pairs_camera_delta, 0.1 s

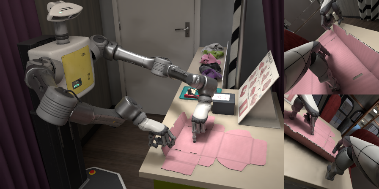R 90 225 1171, 25 91 32, 87 -7 -48, 30, tips 14 18 122, 17 83 123, 7 47 80, -11 43 71. L 260 183 1289, 7 91 40, 43 -39 82, 74, tips 8 12 132, 14 -109 135, 7 -47 79, -11 -44 70. Base. Camera 1581, -7 -91 -41

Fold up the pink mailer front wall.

R: position x=+0 y=+3 z=-3 rotation rx=+0.0 ry=-0.1 rz=+0.2 grip=-1 thumb thumb_x=+0 thumb_y=+0 thumb_z=+0 index index_x=-1 index_y=+0 index_z=+0 middle middle_x=+0 middle_y=+0 middle_z=+1 ring ring_x=-1 ring_y=+0 ring_z=+0 | L: position x=+0 y=+14 z=+8 rotation rx=+0.4 ry=-0.2 rz=+0.6 grip=-16 thumb thumb_x=+1 thumb_y=-5 thumb_z=+1 index index_x=+2 index_y=+1 index_z=+1 middle middle_x=+0 middle_y=+0 middle_z=+0 ring ring_x=+0 ring_y=+0 ring_z=+0 | base forward=+0 left=+0 turn_left=+0.0
